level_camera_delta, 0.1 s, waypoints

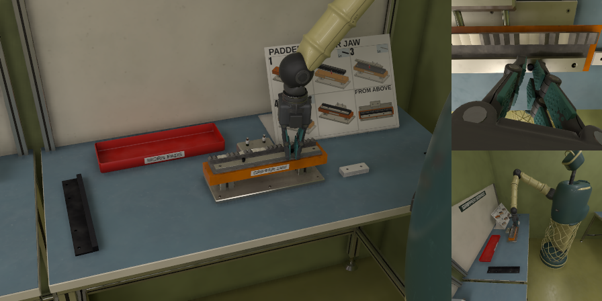R 172 821 1251, 1 100 -1, 100 -1 0, 13. Camera 936, 0 55 84, 100 1 0

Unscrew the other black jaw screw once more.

R503500508501499501499
